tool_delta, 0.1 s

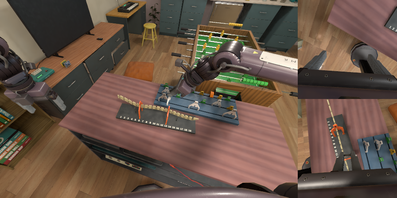R 110 445 413, -48 85 22, 42 0 91, 17. L -411 410 294, 0 100 0, 99 0 11, 110. Base. Head -7 50. Camera 676, 0 77 64, 100 0 0

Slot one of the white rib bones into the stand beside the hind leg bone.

R507485504509500486483 L500500500 B500500500
